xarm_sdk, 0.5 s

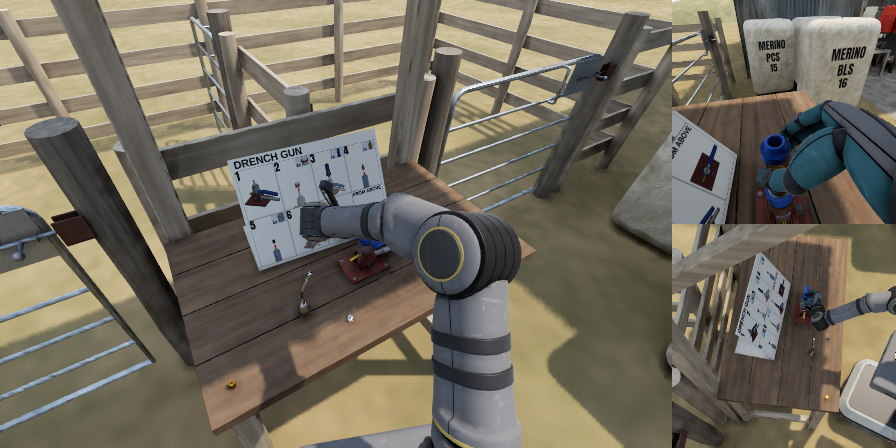R 599 -18 174, 71 -14 -69, -20 -98 0, 32, tips 14 16 104, 18 60 105, 3 61 105. Base. Camera 22 147 710, 72 -11 -68, -15 -99 0
arm.set_servo_cartesian([598.5, -18.4, 173.7, 179.8, -46.6, -11.1])
arm.set_gripper_position(339)
arm.move_thumb(13.8, 15.7, 104.1)
arm.move_index(18.0, 60.2, 104.9)
arm.move_middle(3.4, 60.6, 104.7)
base.move(0.0, 0.0, 0.0)

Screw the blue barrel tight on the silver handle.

arm.set_servo_cartesian([598.9, -17.1, 172.1, 180.1, -46.1, 51.6])
arm.set_gripper_position(405)
arm.move_thumb(12.8, 13.2, 104.1)
arm.move_index(18.0, 64.4, 104.9)
arm.move_middle(3.4, 64.3, 104.7)
base.move(0.0, -0.2, 0.0)
